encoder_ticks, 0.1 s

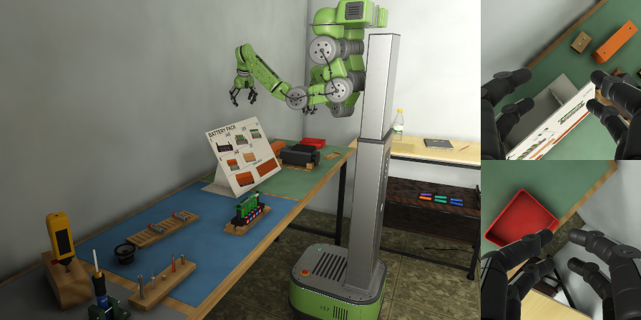R joints 41 -26 47 109 54 -140 53, 358 -433 216, 26 -22 -94, 72 -61 34, 14, tips 18 -15 147, 18 15 146, -18 15 147, -18 -15 146. L joints 6 -23 88 69 94 -156 123, 496 138 351, 27 -38 -88, -70 -71 9, 61, tips 18 38 146, 18 -38 146, -18 -38 146, -18 38 146. Torso joints 782. Base. Camera -357 1649 599, 48 -82 -30, -87 -50 -2
2510,1747,2578,3283,2661,459,2655,14,18,-15,147,18,15,146,-18,15,147,-18,-15,146,2117,1782,3047,2829,3118,273,3452,61,18,38,146,18,-38,146,-18,-38,146,-18,38,146,782,0,0,2048

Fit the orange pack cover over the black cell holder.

2510,1745,2581,3281,2659,463,2653,15,18,-15,146,18,16,147,-18,15,146,-18,-15,146,2011,1769,2980,2890,3036,339,3364,61,18,38,146,18,-39,146,-18,-38,146,-18,38,146,783,0,0,2048
